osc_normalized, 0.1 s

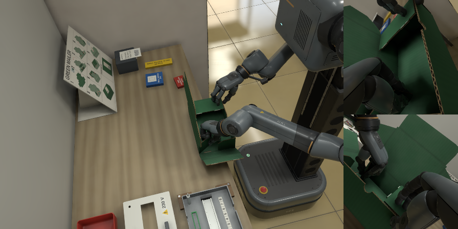R 351 -51 883, 39 9 -92, 89 22 40, 23, tips 17 27 124, 25 66 124, 6 68 124, -13 41 61. L 447 99 831, 28 10 -95, -40 92 -2, 0, tips 17 -39 123, 24 -53 126, 6 -51 123, -14 -43 56. Base. Camera 607 726 1776, -3 -65 -76, -98 19 -12

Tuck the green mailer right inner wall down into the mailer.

[-0.002, 0.003, -0.015, -0.010, 0.058, 0.015, 0.54, 0.000, 0.000, 0.000, 0.000, 0.000, 0.000, 0.000, 0.000, 0.000, 0.000, 0.000, 0.000, 0.000, 0.000, 0.000, 0.000, 0.000, 0.000, 1.00, 0.000, 0.000, 0.000, 0.000, 0.000, 0.000, 0.000, 0.000, 0.000, 0.000, 0.000, 0.000, 0.000, 0.000, 0.000]
